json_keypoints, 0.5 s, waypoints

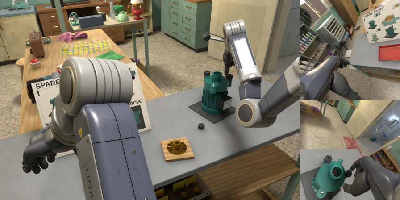R 391 -547 212, 0 0 -100, 8 -100 0, 23, tips 15 21 125, 15 74 126, 6 43 74, -10 40 66, -21 40 59. L 513 240 329, 0 0 -100, -100 -3 0, 96, tips 15 12 123, 21 -106 124, 4 -106 125, -13 -107 122, -28 -104 102. Base. Camera 224 432 667, 42 -73 -53, -88 -47 -4
{"right": {"points": [391.2, -547.5, 332.3, 389.7, -525.7, 212.4, 392.9, -568.3, 212.2], "thumb": [14.7, 20.8, 124.8], "index": [15.1, 73.5, 125.5], "middle": [6.5, 43.5, 74.2], "ring": [-10.0, 40.0, 66.0], "little": [-21.5, 39.6, 59.1]}, "left": {"points": [513.6, 240.1, 449.0, 455.1, 238.2, 329.2, 571.1, 241.9, 328.8], "thumb": [15.1, 12.0, 123.1], "index": [21.1, -105.7, 124.2], "middle": [4.0, -106.2, 125.3], "ring": [-12.5, -106.9, 121.5], "little": [-28.1, -104.4, 102.2]}, "base": [0.0, 0.0, 0.000]}

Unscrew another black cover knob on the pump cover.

{"right": {"points": [382.8, -578.8, 326.3, 385.0, -557.2, 206.4, 381.7, -599.8, 206.3], "thumb": [14.8, 19.9, 124.3], "index": [15.1, 73.8, 125.5], "middle": [6.5, 43.5, 74.4], "ring": [-10.0, 39.9, 66.0], "little": [-21.3, 39.6, 58.8]}, "left": {"points": [514.0, 240.2, 448.8, 455.6, 238.5, 329.1, 571.5, 241.9, 328.6]}, "base": [0.0, 0.1, 0.000]}
